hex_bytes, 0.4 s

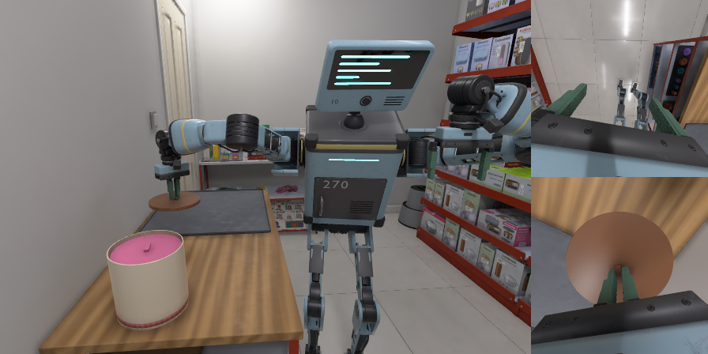R -338 337 1004, -1 100 0, -73 0 -69, 11. L 490 193 720, 0 100 0, -99 0 14, 110. Base. Camera 516, 0 26 97, 100 1 0

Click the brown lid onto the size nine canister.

BE6A7A7088067F5805FFF800800800800800800000800800800
